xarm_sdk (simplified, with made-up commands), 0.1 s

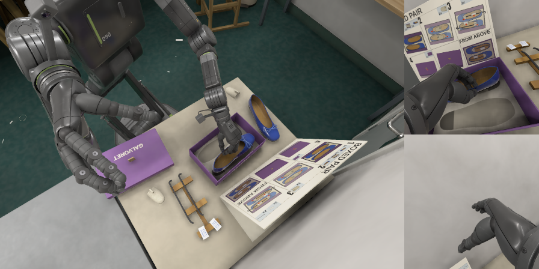R 542 -311 608, 90 31 -30, 40 -87 29, 96, tips 15 -12 123, 21 106 124, 4 106 125, -13 107 122, -28 104 102. L 582 -41 66, 7 -32 -95, -99 9 -10, 0, tips 15 -40 123, 24 -54 125, 5 -55 125, -10 -43 56, -22 -42 51. Base. Camera 688 -354 902, -24 35 -91, 81 59 1
right.set_servo_cartesian([542.4, -311.2, 607.9, 135.1, -65.4, 66.8])
right.set_gripper_position(850)
right.move_thumb(14.9, -12.0, 123.1)
right.move_index(21.1, 105.6, 124.2)
right.move_middle(3.9, 106.3, 125.3)
right.move_ring(-12.6, 106.7, 121.6)
right.move_little(-28.1, 104.4, 102.2)
left.set_servo_cartesian([582.4, -40.7, 65.9, -174.0, -18.1, -97.0])
left.set_gripper_position(0)
left.move_thumb(15.4, -39.7, 123.5)
left.move_index(24.2, -53.6, 125.0)
left.move_middle(4.9, -55.1, 124.9)
left.move_ring(-10.5, -43.0, 55.7)
left.move_little(-22.0, -41.5, 51.0)
base.move(0.0, 0.0, 0.0)

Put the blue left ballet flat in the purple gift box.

right.set_servo_cartesian([542.2, -311.1, 608.1, 135.0, -65.4, 66.9])
left.set_servo_cartesian([582.1, -41.0, 54.7, -173.8, -18.0, -96.9])
left.move_thumb(19.2, -63.7, 112.4)
left.move_index(20.3, -39.3, 118.2)
left.move_middle(5.2, -43.0, 118.3)
left.move_ring(-10.7, -43.3, 55.2)
left.move_little(-21.4, -41.1, 51.9)
base.move(0.0, -0.2, 0.0)
